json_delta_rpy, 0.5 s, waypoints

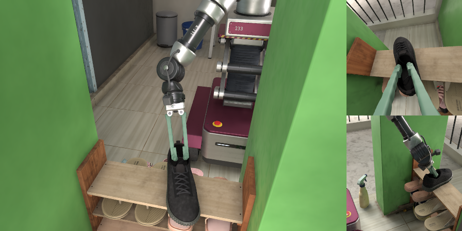R 751 -188 482, 56 24 -79, 24 -96 -12, 15. Camera 1338 -84 1017, -82 -18 -55, -22 98 1

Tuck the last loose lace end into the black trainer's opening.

{"arm": {"position": {"x": -14.3, "y": -6.6, "z": 44.1}, "rotation": {"roll": 0.1, "pitch": -0.4, "yaw": 0.0}, "grip": 0.38}}
